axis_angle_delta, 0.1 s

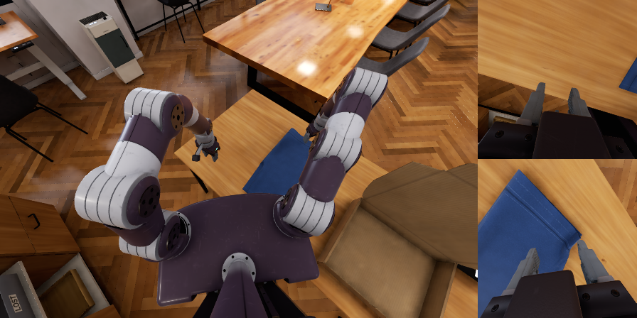R 445 -465 97, 7 -9 -99, 11 -99 10, 65. L 398 67 131, -1 0 -100, -65 -76 1, 41. Base. Camera 5 -11 841, 45 -6 -89, -14 -99 0

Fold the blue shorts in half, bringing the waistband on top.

right position: 1.2 0.5 -0.6; rotation: 0.16 0.18 0.97 7.7
left position: 0.0 0.0 0.0
base: 0.0 0.0 0.0
